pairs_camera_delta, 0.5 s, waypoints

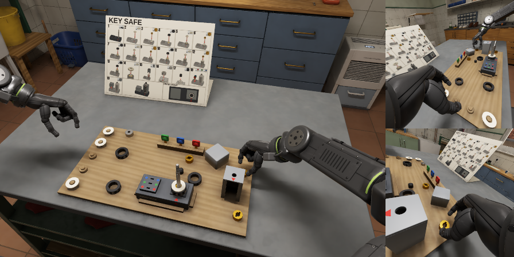R 147 108 743, -34 77 54, -36 -64 68, 20, tips 12 17 104, 13 62 105, 5 36 62, -8 34 56, -18 33 50. L -349 0 726, 33 90 28, -79 43 -44, 28, tips 12 -12 104, 13 -67 106, 5 -37 62, -8 -34 55, -18 -33 50. Base. Camera 638, -1 -73 -69

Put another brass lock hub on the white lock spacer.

R: position x=+1 y=+16 z=+15 rotation rx=+0.0 ry=-0.1 rz=+0.1 grip=-1 thumb thumb_x=+0 thumb_y=+0 thumb_z=+0 index index_x=+0 index_y=+0 index_z=+0 middle middle_x=+0 middle_y=+0 middle_z=+0 ring ring_x=+0 ring_y=+0 ring_z=+0 little little_x=+0 little_y=+0 little_z=+0 | L: position x=+0 y=+0 z=+0 grip=+1 thumb thumb_x=+0 thumb_y=+0 thumb_z=+0 index index_x=+0 index_y=+0 index_z=+0 middle middle_x=+0 middle_y=+0 middle_z=+0 ring ring_x=+0 ring_y=+0 ring_z=+0 little little_x=+0 little_y=+0 little_z=+0 | base forward=+0 left=+0 turn_left=+0.0
